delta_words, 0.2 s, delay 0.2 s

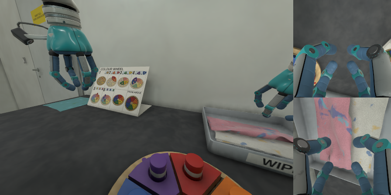R 388 115 276, 17 92 35, -92 28 -29, 49, tips 0 -31 123, 31 0 123, 0 31 123, -31 0 123. L -179 36 265, -4 99 16, -82 -12 55, 27, tips 0 20 123, 20 0 123, 0 -20 123, -20 0 123. Base. Camera 241, 0 27 96, 100 0 0

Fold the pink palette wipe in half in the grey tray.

R left 16 down 10 away 35 tipnear 6 cw 1 tipleft 3 open 1t500500500i500500500m500500500r500500500 L right 4 away 2 tipaway 0 close 1i500500500m500500500r500500500 B501501495
